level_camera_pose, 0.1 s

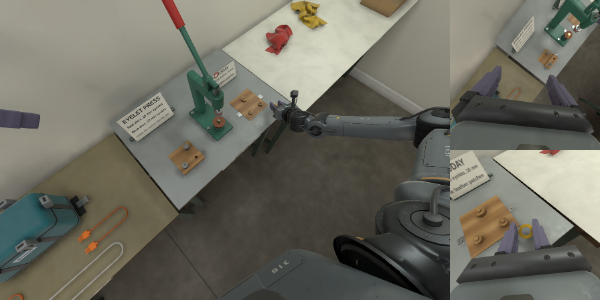R 250 705 515, -20 57 80, 97 0 25, 31. L -416 280 183, 13 91 40, 95 -1 -30, 94. Base. Camera 750, 0 93 36, 100 0 0
R562676379480557580597500525031 L396570296513591540595499470094 B500500500

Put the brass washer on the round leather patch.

R562674379480557580597500525029
